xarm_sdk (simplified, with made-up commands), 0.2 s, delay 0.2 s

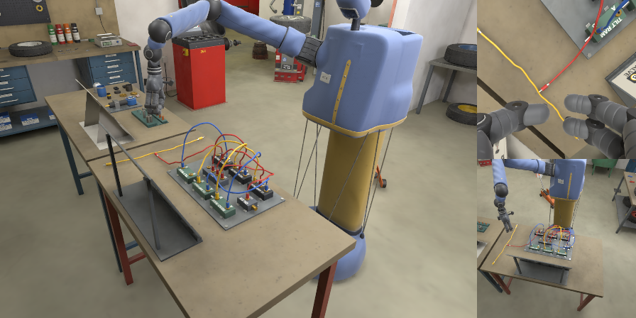R 895 -393 247, 6 3 -100, 72 70 7, 15, tips 0 -20 159, 15 18 160, -15 19 161. Base. Camera 1446 938 830, -52 -68 -51, -80 60 1
arm.set_servo_cartesian([895.2, -392.9, 247.2, 176.2, 1.0, 134.1])
arm.set_gripper_position(86)
arm.move_thumb(0.0, -19.7, 158.7)
arm.move_index(15.2, 18.0, 160.0)
arm.move_middle(-15.2, 18.7, 160.5)
base.move(0.0, 0.0, 0.0)

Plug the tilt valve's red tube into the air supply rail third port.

arm.set_servo_cartesian([917.6, -419.1, 176.6, 179.1, 0.0, 99.7])
arm.move_thumb(0.0, -19.7, 159.0)
arm.move_index(15.2, 17.9, 160.1)
arm.move_middle(-15.2, 18.6, 160.2)
